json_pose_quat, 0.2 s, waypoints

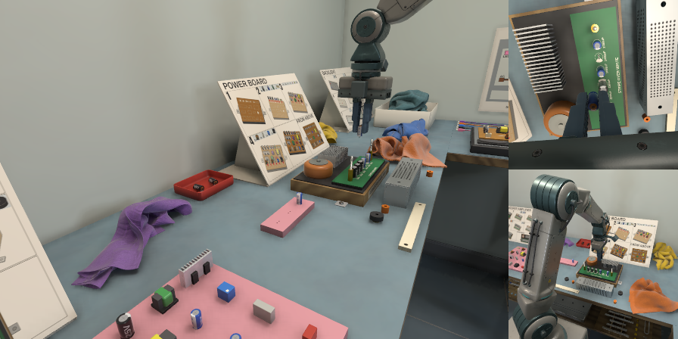R 509 -65 945, 1 0 -100, -100 6 -1, 11. Base. Camera 309 660 1105, 56 -76 -35, -81 -58 -4
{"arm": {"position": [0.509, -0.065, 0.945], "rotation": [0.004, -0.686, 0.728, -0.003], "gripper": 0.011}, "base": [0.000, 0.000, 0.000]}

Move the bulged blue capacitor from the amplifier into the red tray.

{"arm": {"position": [0.532, -0.017, 0.943], "rotation": [0.002, -0.623, 0.782, 0.001], "gripper": 0.008}}
